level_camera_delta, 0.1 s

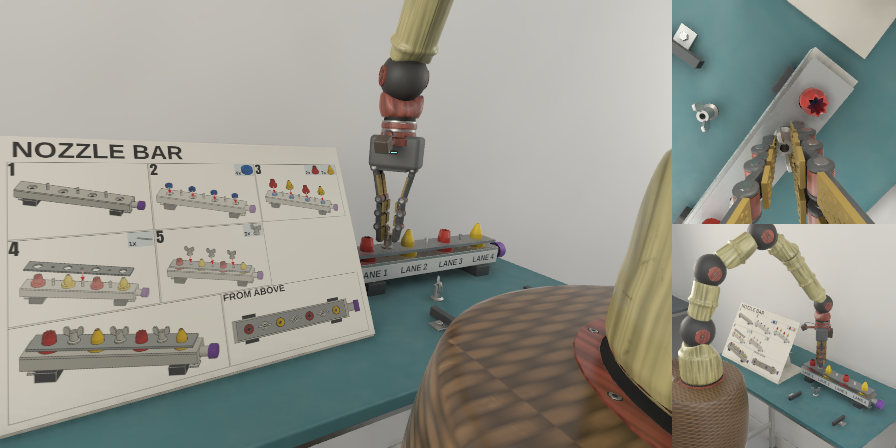R 113 178 660, 0 100 1, -91 0 41, 13. Base. Camera 289, 1 25 97, 100 -6 0

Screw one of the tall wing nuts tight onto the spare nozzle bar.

R500499500500557501495 B500500500
